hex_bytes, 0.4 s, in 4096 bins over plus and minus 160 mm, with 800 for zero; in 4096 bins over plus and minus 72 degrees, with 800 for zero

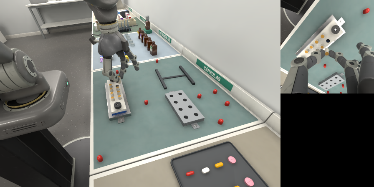R -110 309 481, 1 100 -1, 51 0 86, 7, tips 0 -18 175, 30 94 176, 0 13 178, -30 94 176. Base. Camera 407, -4 65 76, 100 6 0

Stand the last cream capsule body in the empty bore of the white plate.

8E78048BF800800800FFF800800800800800800800800800800800800800800800
